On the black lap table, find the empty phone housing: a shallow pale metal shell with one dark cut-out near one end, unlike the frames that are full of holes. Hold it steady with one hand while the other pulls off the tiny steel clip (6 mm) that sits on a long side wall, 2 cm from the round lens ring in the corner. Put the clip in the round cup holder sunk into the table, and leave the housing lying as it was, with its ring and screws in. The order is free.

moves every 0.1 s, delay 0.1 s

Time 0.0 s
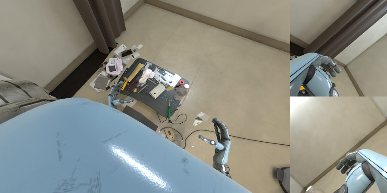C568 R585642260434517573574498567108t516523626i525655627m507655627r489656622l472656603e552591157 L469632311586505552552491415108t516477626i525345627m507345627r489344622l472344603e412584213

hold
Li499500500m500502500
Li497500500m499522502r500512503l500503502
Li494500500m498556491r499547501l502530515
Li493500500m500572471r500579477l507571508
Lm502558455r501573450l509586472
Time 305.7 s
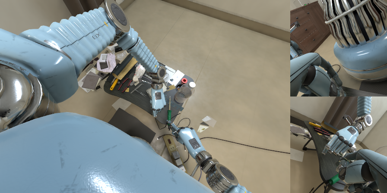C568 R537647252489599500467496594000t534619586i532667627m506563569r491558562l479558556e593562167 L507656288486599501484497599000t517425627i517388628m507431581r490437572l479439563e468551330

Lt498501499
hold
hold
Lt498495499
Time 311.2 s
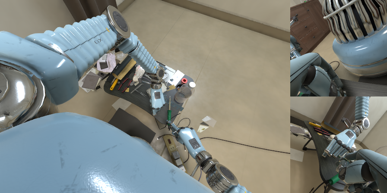C568 R537647252489599500467496594000t534619586i532667627m506563569r491558562l479558556e593562167 L507661291486599502483495598000t517427626i517396628m507432581r491437571l480439562e468555329

hold
Li499500500
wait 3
Lt499495500i500504501
Lt499494500
hold
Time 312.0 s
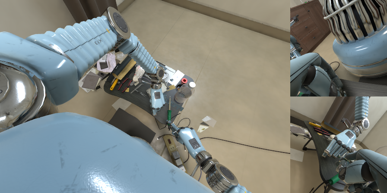C568 R537647252489599500467496594000t534619586i532667627m506563569r491558562l479558556e593562167 L507661291486599502483496598000t517426627i517396627m507432581r491437571l480439562e468556329

Lt499499499i501505500
Lt499495498m500502500
Lt499491497i501505500
L499501501t498500499i500505500
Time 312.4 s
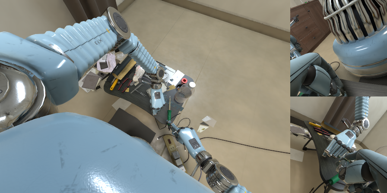C568 R537647252489599500467496594000t534619586i532667627m506563569r491558562l479558556e593562167 L507661291486599501483496598000t518425627i517399627m507430581r491437571l480439562e468556329

Lt498502500
Li500504500
Lt498496500i500504501
Lt499494499
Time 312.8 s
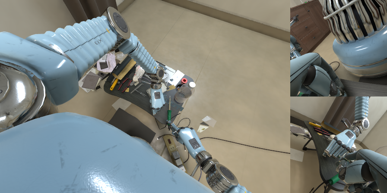C568 R537647252489599500467496594000t534619586i532667627m506563569r491558562l479558556e593562167 L507661291486599502483496598000t517425627i518403627m507431581r491437571l480439562e468556329

Lt499495499
Li500503500
Lt499492497i501505498m500502499
Lt500485494i503514495m500502497r499500497l500500497
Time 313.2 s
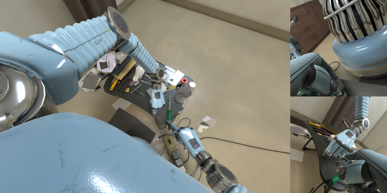C568 R537647252489599500467496594000t534619586i532667627m506563569r491558562l479558556e593562167 L507661291486599502483496598000t518424627i518404628m507429581r491437571l480439562e468556329

Lt500479491i504521491m500501496r499501496l501500497
Lt499485494i502516494m501501496l501500496
Lm501501496r500500496l501500497
Lt500485494i501516494r500500496l501500497
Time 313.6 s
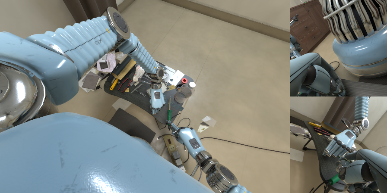C568 R537647252489599500467496594000t534619586i532667627m506563569r491558562l479558556e593562167 L507661291486599502483496598000t518418625i520408626m506428580r490438568l479439559e468556329

Lt500483492i498517493m500501496r500500496l500500497
R500500500 Lr500500496l500500497
Lt500481491i501520492m500501496l500500497
Lt501483492i502519493r500499497l501499497
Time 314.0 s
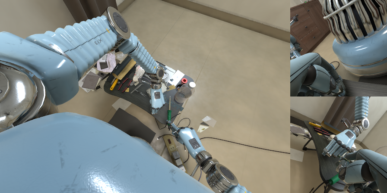C568 R537647252489599500467496594000t534619586i532667627m506563569r491558562l479558556e593562167 L506661291486599502483496598000t517417625i520408626m506426579r491438564l479438555e468556329

Lt500486494i501516495
Lt501488495i502514496r499498499l501500500
Lt500487495
Lt500490496i500511496r499499501l501501501
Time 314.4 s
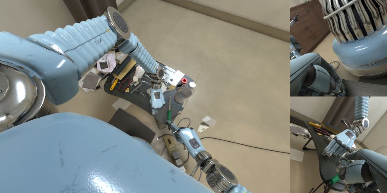C568 R537648252489599500467496594000t534619586i532667627m506563569r491558562l479558556e593562167 L507661291486599502483496598000t517418625i520408627m506426578r491437561l479437552e468556329

Lt500492497i499508497m501502497r500500502l501501502
Lt499494498i499506499m501503498r500500503l501501503
Lt499497499i499500500m501504500r500500505l501501504
Lt499496499m500504501r500500505l501501505
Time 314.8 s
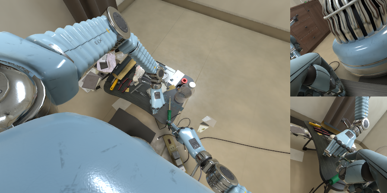C568 R537648252489599500467496594000t534619586i532667627m506563569r491558562l479558556e593562167 L507661291486599502483496598000t517418626i518407627m507426578r491437563l479439555e468556329

Lt499494498i500502499r500500504l501500504
L500500500t499491497i501507498m500503499r500500501l501500501
L500499500i501508498m500502498r499500499l501500499
L500498500t499491496r499500498l501500498
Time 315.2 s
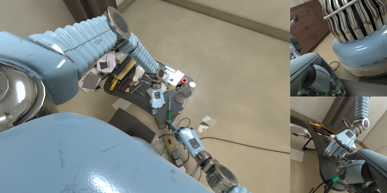C568 R537648252489599500467496594000t534619586i532667627m506563569r491558562l479558556e593562167 L507661291486599502483496598000t518418626i518407627m507428580r491437568l479439560e468556329

L500498500t499490496i501509497m500502497r500500498
L500497500i502509497r500499498l501499498
L500496499t499490496i502510497r500499498
L500495499t499491497i501508498m501501496r500500496l501500497
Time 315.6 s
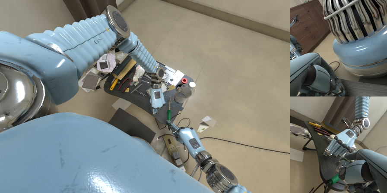C568 R537647252489599500467496594000t534619586i532667627m506563569r491558562l479558556e593562167 L507660291486599502483496598000t518418626i518407627m506427579r491437566l479439558e468555329

L500495500t499496498i500502499m500501496l500500497
L500495500t499498498i500499500m500501496r499500497l500500497
L500494500t499499499i500498501m499503499r499499502l501500502
L500495500t499496498i500501500
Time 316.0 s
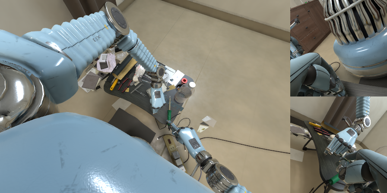C568 R537648252489599500467496594000t534619586i532667627m506563569r491558562l479558556e593562167 L507658291486599502483496598000t517419625i518406628m506426577r491437562l479439554e467553330

L500496500
Lt499507501i500500499m499504504r500500507l501501506
Lt499511502i501502499m499504502r500500504l501501504
Lm499503499r500500501l501500500
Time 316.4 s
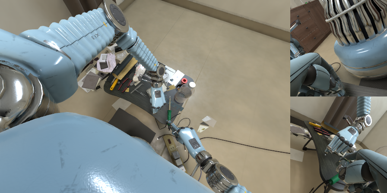C568 R537647252489599500467496594000t534619586i532667627m506563569r491558562l479558556e593562167 L507657291486599502483496598000t517421625i519406628m506428579r490437567l479439558e467552330

Lm499501496r500500497
Lm499501496r500500496l501500497
Lm500501496l501500498
Li501500500m500501497
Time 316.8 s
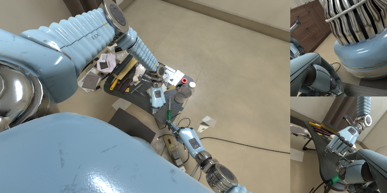C568 R537648252489599500467496594000t534619586i532667627m506563569r491558562l479558556e593562167 L507657291486599502483496598000t517430627i520408627m505430578r491437566l479439558e467552330

Lm500501497l501499499
Lr499500499
hold
Li499500500m500501497
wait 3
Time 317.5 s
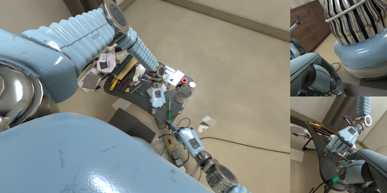C568 R537648252489599500467496594000t534619586i532667627m506563569r491558562l479558556e593562167 L507657291486599502483496598000t517431627i520408627m505431575r490437565l479439557e467552330

hold
hold
hold
hold
hold
hold
Li499500500
hold
hold
hold
Lm499501499
Li501500500
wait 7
Li499500500
hold
hold
hold
Lm499500498
hold
hold
Li501500500
Lm499501499
Lt499499500
hold
hold
hold
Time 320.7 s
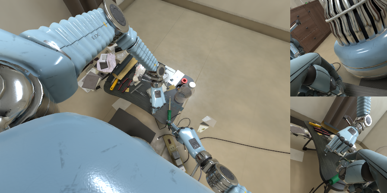C568 R537648252489599500467496594000t534619586i532667627m506563569r491558562l479558556e593562167 L507657291486599502483496598000t516430627i520407627m503432574r490437565l479439557e467552330

Li499500500
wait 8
Lm499500500
hold
Li501500500
hold
hold
hold
Li499500500
Lt500499500
hold
hold
hold
hold
hold
hold
hold
Lm499501499
hold
hold
hold
Lt499499500
hold
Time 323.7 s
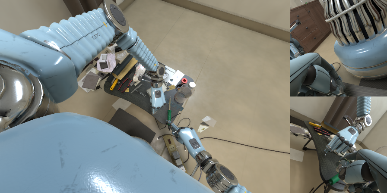C568 R537648252489599500467496594000t534619586i532667627m506563569r491558562l479558556e593562167 L507657291486599502483496598000t516430627i520407628m502432574r490437565l479439557e467552330

hold
Lt500497499m499500500
Lt500497498i500501500
Re494504493
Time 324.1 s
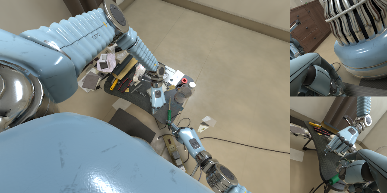C568 R537648252489599500467496594000t534619586i532667627m506563569r491558562l479558556e593562167 L507657291486599502483496598000t516427627i520407628m502433573r490437565l479439557e467552330

Re490506489 Lt499499499
Re489506489
R500500500e490506490
Re490506491
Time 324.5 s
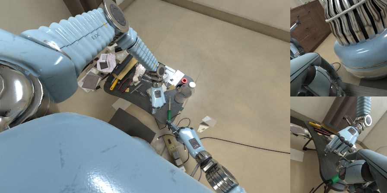C568 R537647252489599500467496594000t534619586i532667627m506563569r491558562l479558556e590564163 L507657291486599502483496598000t516425625i520407628m502433573r490437565l479439557e467552330

R500500501501500500500e489506491 L499500500500499500500t500497499i502504498m498500500l501500500
R498500503502502500500 L500499500500495500500t500498500i501500499m498500502r500500502l501500502
R498501506503503499500 L501500500500491500500t500500501i500492500m499500504
R497502508505504499500 L501499500500486500500t499502501i498486501m499499505r500500503l501500502
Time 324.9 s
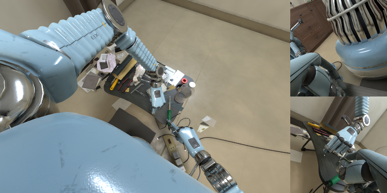C568 R539642251489599503469494595000t534619586i532667627m506563569r491558562l479558556e587562158 L509651289486599501478496597000t516423625i522408627m501433575r490437566l479439558e468546329

R496502510506505499500 L501499501500483500500i498488501m499500504r500500503l501500502
R496502511506505499500 L501499501500482500500m500500503l501500502
R497502511505505499500 L501500501500482500500t500501500m500500502r500500502l501500502
R497502510505505498500 L501499501500482500500i499500500m500500502r500500502
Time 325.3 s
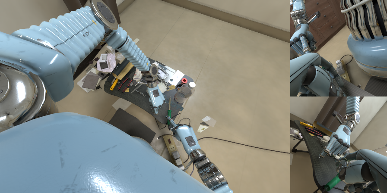C568 R537643256490599511475487596000t534619586i532667627m506563569r491558562l479558556e578569154 L509651289485599498454495589000t515425626i520394628m501432579r490437569l478439561e460545330

R496502510506506498500 L500499500500483499500m500500502l502500501
R496503511506506499500 L501499500500483499500r499500501l502500501
R496503511506505499500 L501500501500482500500r499500501
R496502511506505499500 L501500500500482500500t501500500i499501500
